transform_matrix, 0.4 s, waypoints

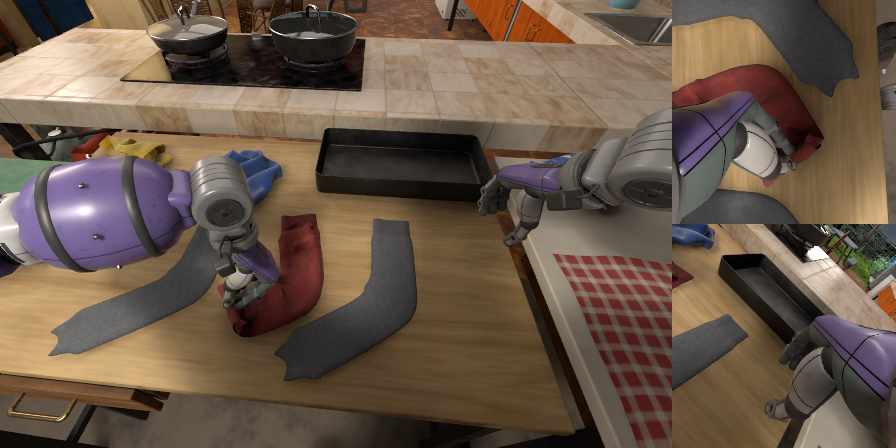R 479 -259 952, 0 0 -100, 98 19 0, 50, tips 15 15 124, 21 79 125, 4 80 125, -13 80 122. L 395 169 848, -27 57 -78, -34 70 63, 1, tips 15 -37 124, 21 -54 125, 4 -54 125, -12 -48 121. Base. Head 0 49. Camera 167 0 1305, 66 0 -75, 0 -100 0
right matrix: -0.188 0.982 0.000 0.479 0.982 0.188 -0.001 -0.259 -0.001 0.000 -1.000 0.952; gripper: 0.050; thumb: 0.015 0.015 0.124; index: 0.021 0.079 0.125; middle: 0.004 0.080 0.125; ring: -0.013 0.080 0.122
left matrix: -0.901 -0.339 -0.272 0.395 -0.434 0.699 0.568 0.169 -0.002 0.630 -0.777 0.848; gripper: 0.001; thumb: 0.015 -0.037 0.124; index: 0.021 -0.054 0.125; middle: 0.004 -0.054 0.125; ring: -0.012 -0.048 0.121
base: 0.000 0.000 0.000
head: 0.001 0.850

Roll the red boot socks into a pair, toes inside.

right matrix: -0.186 0.983 0.001 0.479 0.983 0.186 -0.001 -0.259 -0.001 0.000 -1.000 0.952; thumb: 0.015 0.014 0.124; ring: -0.013 0.081 0.122
left matrix: -0.903 -0.285 -0.322 0.398 -0.430 0.593 0.681 0.161 -0.003 0.753 -0.658 0.847; gripper: 0.000; thumb: 0.015 -0.039 0.124; index: 0.020 -0.052 0.125; middle: 0.004 -0.053 0.125
